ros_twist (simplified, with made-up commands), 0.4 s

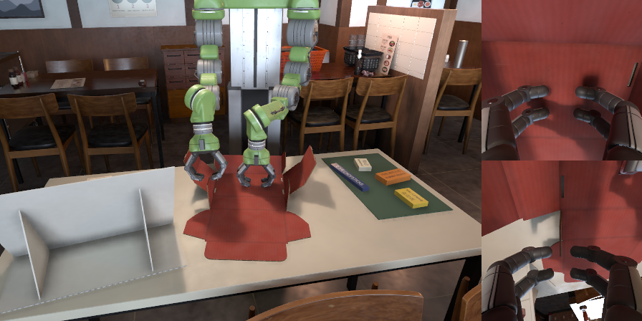R 687 -144 89, 29 8 -95, -2 100 8, 24, tips 19 -20 130, 18 20 130, -18 20 130, -18 -20 130. L 553 9 -3, 1 0 -100, 1 100 0, 35, tips 18 26 130, 18 -26 130, -18 -26 130, -18 26 130. Base. Camera 1633 5 622, -90 -4 -44, -4 100 -1

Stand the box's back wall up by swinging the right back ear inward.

right_twist: {linear: {x: 0.041, y: -0.004, z: -0.003}, angular: {x: 0.00, y: 0.08, z: -0.02}}
right_gripper: {position: 0.024}
right_thumb: {thumb_x: 0.000, thumb_y: 0.000, thumb_z: 0.000}
right_index: {index_x: 0.000, index_y: 0.000, index_z: 0.000}
right_middle: {middle_x: 0.000, middle_y: 0.000, middle_z: 0.000}
right_ring: {ring_x: 0.000, ring_y: 0.000, ring_z: 0.000}
left_twist: {linear: {x: 0.000, y: 0.000, z: 0.000}, angular: {x: 0.00, y: 0.00, z: 0.00}}
left_gripper: {position: 0.041}
left_thumb: {thumb_x: 0.000, thumb_y: 0.000, thumb_z: 0.000}
left_index: {index_x: 0.000, index_y: 0.000, index_z: 0.000}
left_middle: {middle_x: 0.000, middle_y: 0.000, middle_z: 0.000}
left_ring: {ring_x: 0.000, ring_y: 0.000, ring_z: 0.000}
cmd_vel: {linear: {x: 0.000, y: 0.000}, angular: {z: 0.000}}
